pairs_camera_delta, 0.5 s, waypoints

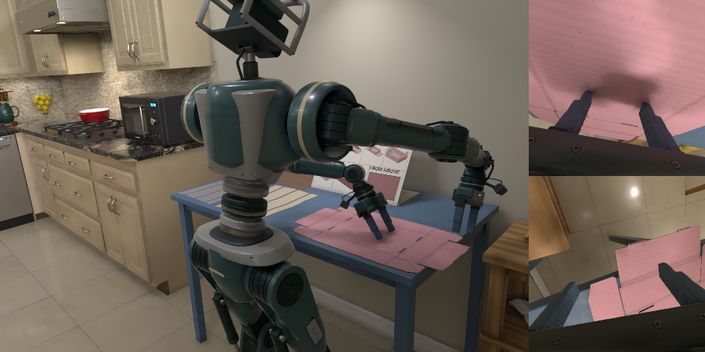R 596 157 1222, -18 98 3, -69 -11 -71, 110. L 385 178 1308, 43 89 -15, 72 -24 65, 65. Base. Camera 1374, -7 -96 -28

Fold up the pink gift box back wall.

R: position x=+1 y=+0 z=+0 rotation rx=+0.0 ry=+0.0 rz=-0.1 | L: position x=+27 y=+17 z=-42 rotation rx=-0.1 ry=+0.1 rz=+0.5 grip=+1 | base forward=+0 left=+0 turn_left=+0.0
